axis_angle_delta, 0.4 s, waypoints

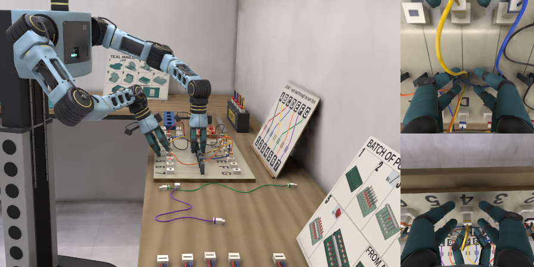R 418 48 46, 46 18 -87, -31 95 3, 40, tips 18 -29 132, 19 28 131, -19 27 131, -19 -27 131. L 541 98 45, 0 0 -100, -30 95 0, 23, tips 18 19 131, 19 -20 131, -19 -20 131, -19 20 131. Base. Camera 917 -1540 509, -21 95 -24, 97 23 3

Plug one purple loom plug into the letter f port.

right position: -3.3 -1.2 6.7; gripper: 4.0; thumb: 0.0 0.1 -0.1; index: 0.0 0.0 0.0; middle: 0.0 0.0 0.0; ring: 0.0 0.0 0.0
left position: 0.0 -0.1 8.3; rotation: -0.49 0.10 -0.87 0.1; gripper: 2.3; thumb: 0.0 0.1 0.0; index: 0.0 0.0 0.0; middle: 0.0 0.0 0.0; ring: 0.0 0.0 0.0
base: 0.0 0.0 0.0
